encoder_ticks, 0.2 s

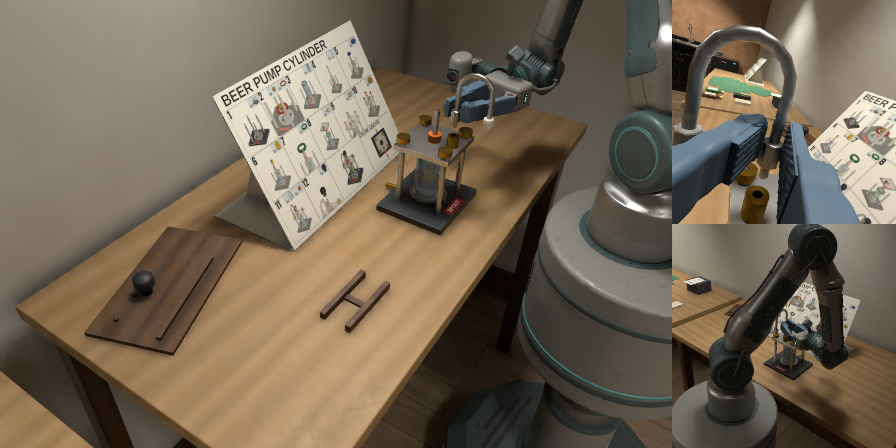R joints 29 27 141 70 94 11, 361 80 217, 15 99 1, 99 -15 -1, 16. Torso joints 125. Base. Camera -100 908 695, 52 -58 -62, -75 -66 0
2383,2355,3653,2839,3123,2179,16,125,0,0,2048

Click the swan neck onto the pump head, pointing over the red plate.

2382,2364,3652,2839,3121,2172,8,125,0,0,2048
